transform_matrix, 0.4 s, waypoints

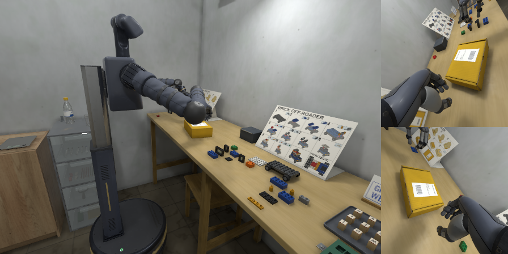R 492 -139 160, 3 2 -100, 87 49 4, 27, tips 15 26 124, 21 67 126, 4 67 126, -13 68 122, -27 70 110. L 567 219 161, 3 -3 -100, -59 81 -4, 21, tips 15 -29 125, 21 -64 125, 4 -65 125, -12 -66 122, -28 -68 109. Base. Camera -91 -1088 477, 44 84 -32, 89 -46 3
right matrix: -0.493 0.869 0.030 0.492 0.870 0.493 0.022 -0.139 0.005 0.037 -0.999 0.160; gripper: 0.027; thumb: 0.015 0.026 0.124; index: 0.021 0.067 0.126; middle: 0.004 0.067 0.126; ring: -0.013 0.068 0.122; little: -0.027 0.070 0.110
left matrix: -0.811 -0.585 0.027 0.567 -0.586 0.810 -0.029 0.219 -0.005 -0.039 -0.999 0.161; gripper: 0.021; thumb: 0.015 -0.029 0.125; index: 0.021 -0.064 0.125; middle: 0.004 -0.065 0.125; ring: -0.012 -0.066 0.122; little: -0.028 -0.068 0.109
base: 0.000 0.000 0.000

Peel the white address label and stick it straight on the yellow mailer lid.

done
